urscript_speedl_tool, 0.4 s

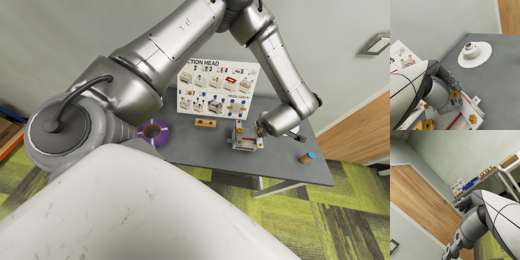R 574 294 -108, 34 17 92, 94 -6 -34, 104, tips 9 -10 133, 25 112 135, 7 113 135, -11 113 131. L 302 504 317, 1 100 0, -44 0 -90, 14, tips 16 -35 133, 25 -63 135, 5 -68 135, -11 -47 60. Base. Head 38 57. Camera 619, 0 83 55, 100 0 0

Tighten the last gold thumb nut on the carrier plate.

speedl(in_tool([0.001, -0.003, 0.001, 0.00, 0.00, 0.00]), a=5) # right
rq_move(0) # right
set_thumb([0.000, 0.000, 0.000]) # right
set_index([0.000, 0.000, 0.000]) # right
set_middle([0.000, 0.000, 0.000]) # right
set_ring([0.000, 0.000, 0.000]) # right
speedl(in_tool([-0.004, 0.001, 0.003, 0.00, 0.00, 2.07]), a=5) # left
rq_move(254) # left
set_thumb([-0.003, 0.000, 0.000]) # left
set_index([0.001, -0.004, 0.002]) # left
set_middle([0.000, 0.000, 0.000]) # left
set_ring([0.000, 0.000, 0.000]) # left
set_base([0.000, 0.000, 0.000])
set_head([0.00, 0.00])
